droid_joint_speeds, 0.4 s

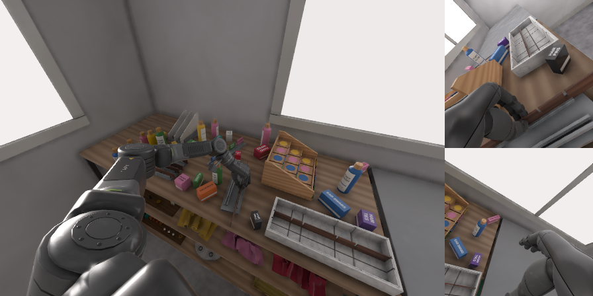R joints 109 33 -76 81 -106 91 -134, 572 -164 448, 0 0 -100, 100 0 0, 96, tips 15 -12 123, 21 106 124, 4 106 125, -13 107 122, -28 104 102. L joints 57 60 -72 73 119 -54 -73, 494 337 46, 4 -9 -100, -41 91 -10, 1, tips 15 -38 125, 24 -54 126, 7 -54 126, -10 -40 66, -22 -39 60. Torso joints 335. Base. Head 42 36. Camera 65 60 642, 59 54 -60, 67 -74 -1

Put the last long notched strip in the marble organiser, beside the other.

[0.00, 0.00, 0.00, 0.00, 0.00, 0.00, 0.00, 0.00, 0.000, 0.000, 0.000, 0.000, 0.000, 0.000, 0.000, 0.000, 0.000, 0.000, 0.000, 0.000, 0.000, 0.000, 0.000, 0.02, 0.01, 0.00, 0.02, -0.01, -0.01, 0.02, 1.00, 0.005, -0.044, -0.022, -0.004, 0.018, -0.008, -0.003, 0.018, -0.012, 0.000, 0.001, -0.007, 0.003, 0.000, -0.011, 0.000, 0.000, 0.000, 0.000, 0.00, 0.00]
